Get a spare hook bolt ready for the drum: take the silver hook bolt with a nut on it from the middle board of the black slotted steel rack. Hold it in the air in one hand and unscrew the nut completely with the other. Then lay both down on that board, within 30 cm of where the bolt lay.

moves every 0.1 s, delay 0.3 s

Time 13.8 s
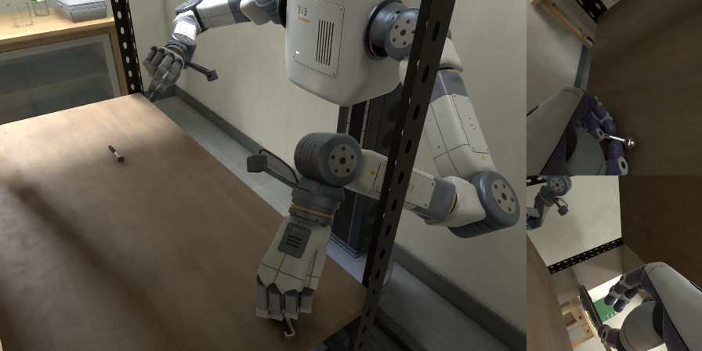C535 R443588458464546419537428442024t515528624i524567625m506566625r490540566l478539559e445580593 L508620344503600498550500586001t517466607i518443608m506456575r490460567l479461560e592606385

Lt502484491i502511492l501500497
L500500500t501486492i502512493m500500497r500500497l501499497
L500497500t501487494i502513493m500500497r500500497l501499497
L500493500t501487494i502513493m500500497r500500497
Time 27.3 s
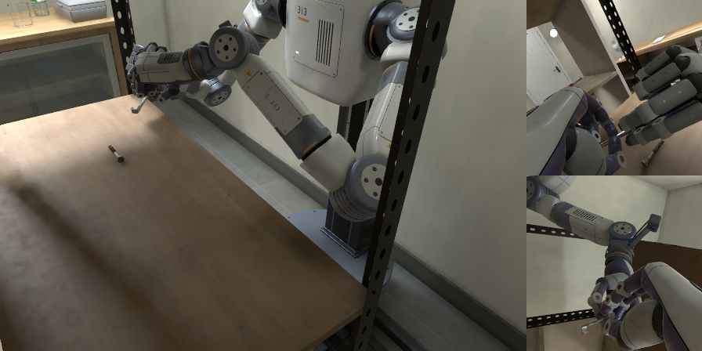C535 R445578444489513401590459485002t515536624i524552626m506555625r490540561l480539555e455619557 L444581437459588523591542501000t518461606i519448608m506455563r490458556l478458551e540595386

R500500501507492556500t501512496m500496498r500501498e472465494 L498500501497503479500
R501499500507492556500l500501499 L498500500497503479500
R501499500506492555500r499501499 L498500500497503479500
R501499500506492555500l500501499 L498500500498503478500
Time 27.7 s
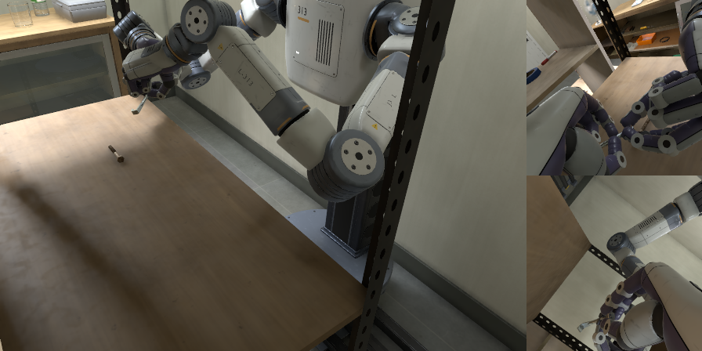C535 R446578444489514401597523493002t515536624i524552626m506554625r490540558l479540552e444608557 L444582437483596522598518497000t518461606i519448608m506455563r490458556l478458551e532586386

R500500501507492555500 L498500501498503479500
R501500500507492555500m499495498r500501499 L498500501498503479500e478472513
R501500500506492556500 L498500501497503479500e482464510
R501499500505493552500 L499501500497503480500e485462509
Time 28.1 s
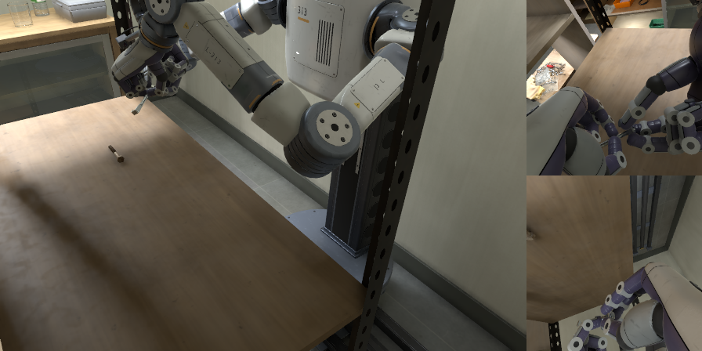C535 R446578444490513401555583506002t515537624i524553626m507555625r490541557l479541551e436596555 L445582437513597519599489493000t518461606i519448608m506455563r490458556l478458551e522577390

R501499500504495534500 L499500500498502487500
R501499500502498514500
hold
Rt500507498i499495498m500497498r500501499
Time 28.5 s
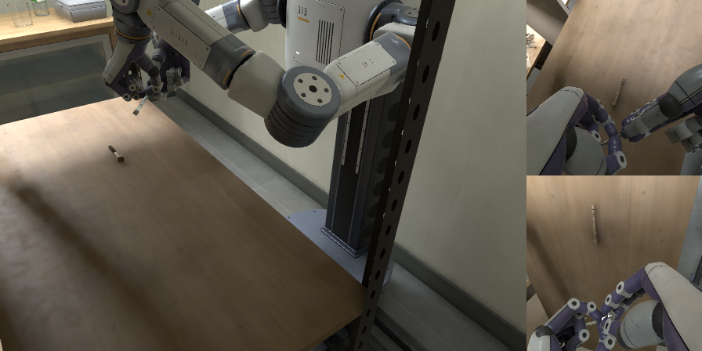C535 R445578445490514401476596516001t515537624i524553626m506554625r490542556l478541551e431586552 L445582437543589514590459489000t518461606i519448608m506455563r490458556l478458551e514562395

Rr500501500
hold
Rt500505499i499496499m500497499
Rt500502500i500499500m500499500 Le502497498
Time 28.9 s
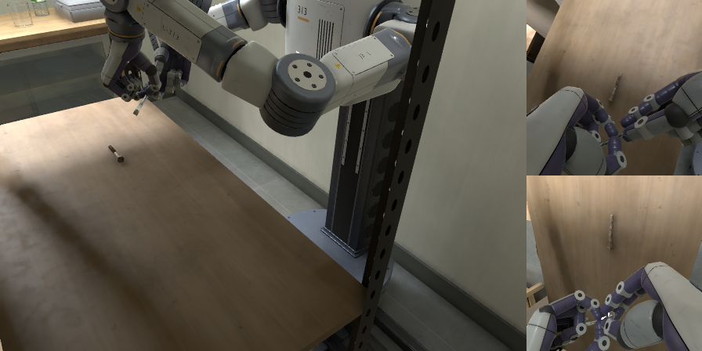C535 R446578445490514402471594517002t515537624i524553626m506555625r490543556l478541551e431586552 L445581437544588514589457489000t518461606i519448608m506455563r490458556l478458551e514562395

Rt500499500i500501500m500501500 Lt502487494i504517485
R501500500500500499500t500497500i500504500m500503500 Le501494498
Rt500495499i501507500m500505499
R500500499500500498500t500490500i499510499m500511500r500500503l500500503 L500500500500499501500
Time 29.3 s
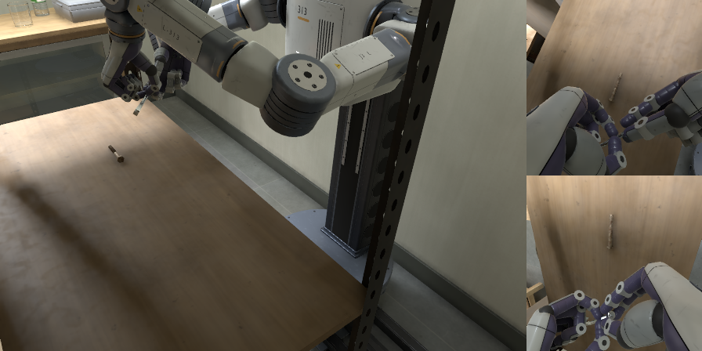C535 R446578445490514402471594517003t515537624i524554626m506555625r490543556l478541551e431586552 L445582437544589514590457489000t518461606i519448608m506455563r490458556l478458551e514561395

R499500499499501495500t500493500i499512499m500509500r500498506l500499503 L500500500500499502500
R499500500497503479500i499506499m500505500r500499504l501498505 L501500500501499508500
R500501500496506461500i500502500r500497504l500499503 L501499500502498515500
R500500500495508448500m501500500r500498503 L502499499503497520500
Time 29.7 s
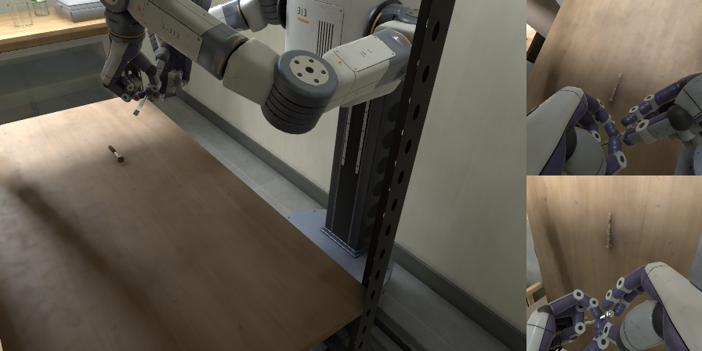C535 R446578444490514402473595517019t515529624i524563625m506564625r490543558l478541552e431587551 L445582437544589514590458490000t518461606i519448608m506455563r490458556l478458551e515560394

R501500500494508445500r500499503l500500502 L502499499503497522500
R500500500494507445500i500499500 L501499500502497522500
R499500500494507446500r500500502 L501499501502497521500
R499500500493508446500r500501502l500500502 L502500500502497521500
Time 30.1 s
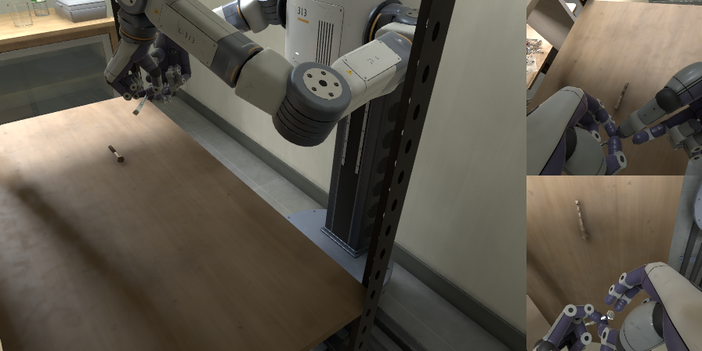C535 R446578444489514402526596511025t515527624i524567625m506567625r490539564l478540556e434593553 L445582437524595517597477491000t518461606i519448608m506455563r490458556l478458551e523566387

R500500500494508446500 L502501499503497521500
R500501500494508446500 L502500499503497521500
R500501500493508446500l501499501 L502500500503497521500
R500501500493508445500e535538503 L502500500502497521500
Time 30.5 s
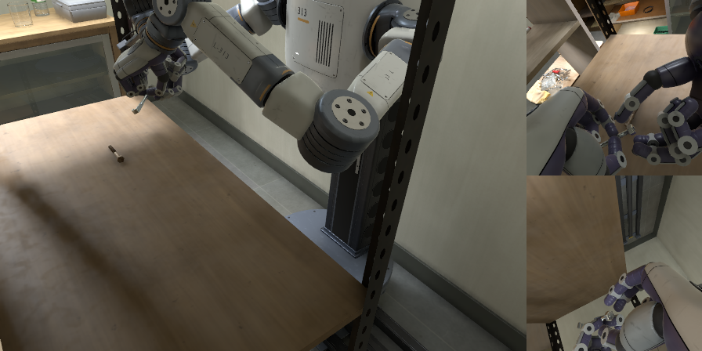C535 R446578445490514402579561501024t515527624i524566625m507567625r490540566l478540558e438601555 L444581437499598520600502495000t518461606i519448608m506455563r490458556l478458551e530572383

R501500500493508445500 L501501500502497521500
R501500499494508446500 L501501500503497521500
R501501499494508445500 L502502500503497522500
R501501499493508446500 L502500500502497522500
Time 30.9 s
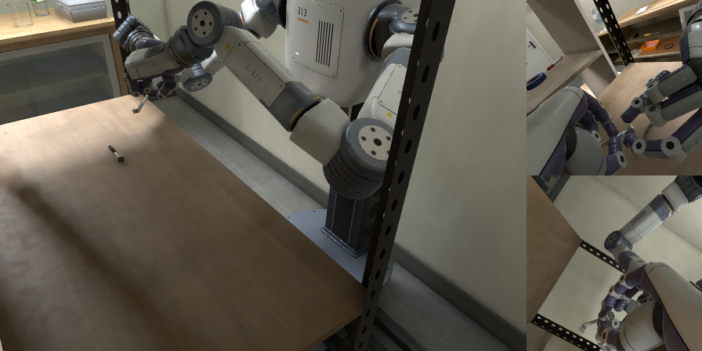C535 R445578445490514402598483487024t515527624i524566625m507567625r490541567l479539560e453617557 L444581437467592522594533500000t518461606i519448608m506455563r490458556l478458551e542584380

R501501500493508446500 L502501500502497521500
R502500500494508446500e541522505 L501501500503497521500
R501500500494508446500 L501501500503497521500
R501500500494508446500 L501501500502497521500
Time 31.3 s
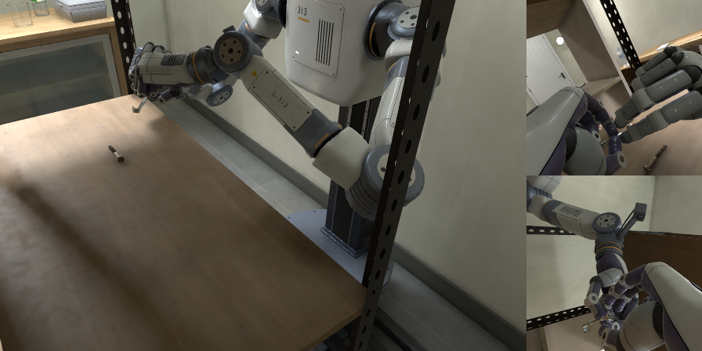C535 R445578444490514402559421482024t515527624i524566625m507567625r490541567l479539560e468629559 L443581437442578523581559505000t518461606i519448608m506455563r490458556l478458551e551597382

R501499500494508449500 L501502501502497520500
R501500500496506466500 L500502500501498514500
L499501500
R500500500
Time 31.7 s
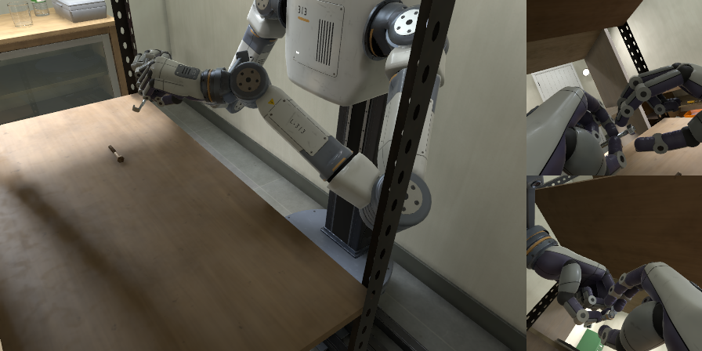C535 R446578444491515402489402487024t515527624i524566625m507567625r490541567l479539560e476631565 L443580437422558523561579510000t518461606i519448608m506455563r490458556l478458551e559612390

R500500500500500500500
hold
R500500500500500497500t500504500i500496500m500495500
R500500500499501492500
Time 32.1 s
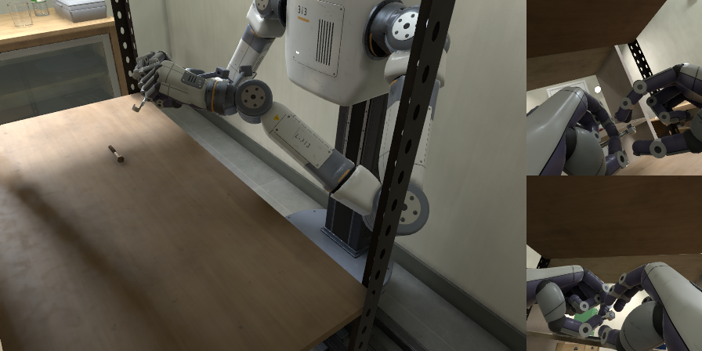C535 R446578445490514402468406490024t515527624i524566625m507567625r490541567l479539560e475630566 L443580437417551522554584511000t518461606i519448608m506455563r490458556l478458551e560615393

R501500500499502491500t500504500i500495500m500495500
Rt500504500i500495500m500495500
R500500500500500500500i500495500m500495500
Rt500504500i500495500m500495500 L500500500500500499500
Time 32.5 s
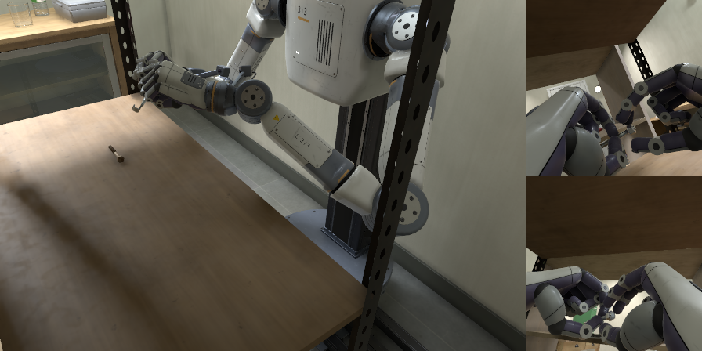C535 R446579445490514402461408491017t515530624i524563625m507562625r490541567l479539560e474630567 L443580437417551522554584511000t518461606i519448608m506455563r490458556l478458551e560615393

R499499500501498513500t500504500i500495500m500495500 L500499500500501495500
R500499500503495532500t500504500i500495500m500499500 L499499500499502488500
R500500500505493548500t500499500i500495500 L499499500498502482500
R500502500507492555500t500504498i499499499m499497498r500500499l500500499 L499500500497503479500
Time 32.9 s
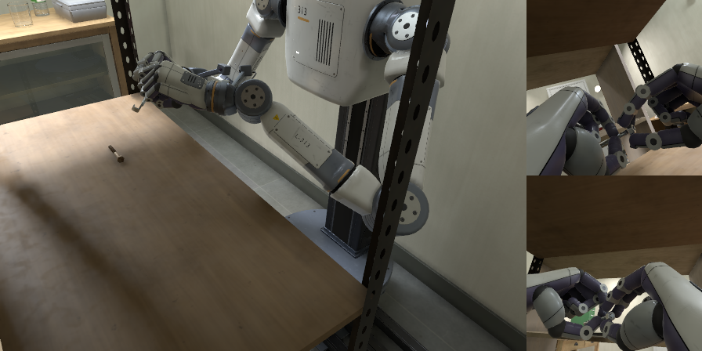C535 R446578445490514401464407491007t515535624i524556625m507557626r490541567l479539560e474630566 L443580437418553522556582511000t518461606i519448608m506455563r490458556l478458551e560614392

R500501500506492557500t501508497i499498498m499494497r500500497l500500498 L499499500497503478500
R500500500506492557500t501513496i499498498m499493497l501500497 L499498500498503478500
R500499500506491556500t501511497i499497499m500494498r500500497 L499499500498503478500
R500499500507491556500i499496499r500500497l501500497 L499499500498503478500
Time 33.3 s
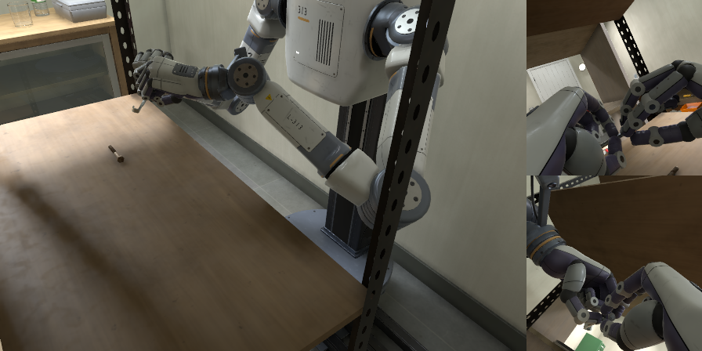C535 R446578445489514402523404483005t515535624i524553625m506556625r490541566l479539559e477633560 L443581437432570523573568507000t518461606i519448608m506455563r490458556l478458551e555603385

R500500500507491555500r500500497 L499499500497504479500
R500500501507492556500r500500497l500500498 L498499501497504479500
R500500501506492556500r500500497l500500498 L498500500498503479500t502487495i504517484
R500499501506492556500e465464496 L498499501498503478500
